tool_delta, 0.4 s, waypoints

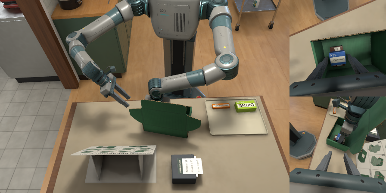R -192 964 765, 56 82 -14, -5 -14 -99, 51. L -27 1081 727, 1 100 0, 97 -1 -25, 83. Base. Camera 1138, -8 77 63, 100 10 0

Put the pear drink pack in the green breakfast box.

R500500500500500500500 L501533428500500500500 B500500500
